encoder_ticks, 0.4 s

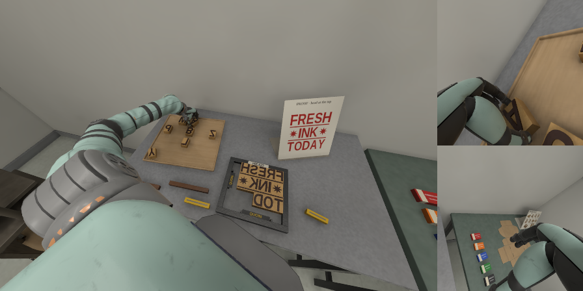R joints 154 78 -109 95 -128 131 -154, 398 -303 1460, 0 0 -100, 77 -64 0, 81, tips 13 -10 103, 18 89 104, 3 90 105. L joints 19 66 -23 73 82 -48 13, 489 532 907, 0 1 -100, -100 -3 0, 29, tips 13 -11 105, 13 -69 105, 6 -36 61. Torso joints 348. Base. Head 35 50. Camera 73 46 1472, 49 37 -79, 58 -81 -2
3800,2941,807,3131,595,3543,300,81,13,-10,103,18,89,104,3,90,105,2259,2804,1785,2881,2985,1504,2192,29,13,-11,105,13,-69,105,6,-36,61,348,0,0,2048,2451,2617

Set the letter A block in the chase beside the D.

3800,2941,807,3131,595,3544,299,81,13,-10,103,18,89,104,3,90,105,2258,2836,1794,2917,3000,1477,2226,13,14,-29,102,15,-52,103,6,-36,58,348,0,0,2048,2451,2617
